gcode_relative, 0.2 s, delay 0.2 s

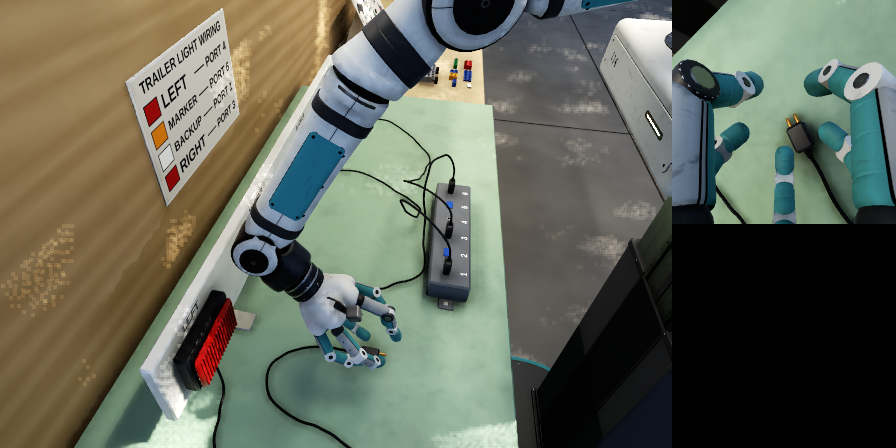R 438 217 74, -71 1 -71, 71 -1 -71, 62, tips 0 -39 147, 37 -13 147, 23 31 147, -23 32 147, -37 -12 146. Base. Camera 414 631 705, 16 -72 -67, -98 -22 0

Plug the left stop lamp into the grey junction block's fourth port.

G91 G1 X-0.7 Y-6.3 Z-11.8 A0.0 B0.0 C0.0 S62.1
